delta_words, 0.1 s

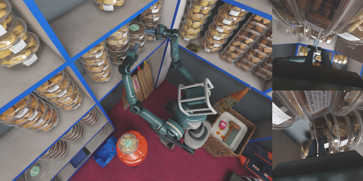R 85 695 865, -98 1 18, 1 100 1, 6. L 7 694 701, 38 0 93, -1 -100 0, 24. Camera 1876, 0 89 46, 100 0 0

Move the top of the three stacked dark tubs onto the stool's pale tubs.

R right 3 near 1 tipaway 0 close 6 L right 2 away 3
